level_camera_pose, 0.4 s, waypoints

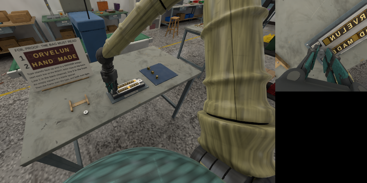R -165 477 488, 0 100 0, 94 0 -34, 23. Base. Camera 542, 0 72 70, 100 0 0
R459619372500600500594500466023 B500500500

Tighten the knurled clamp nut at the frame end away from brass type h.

R459619372500600500594500466033
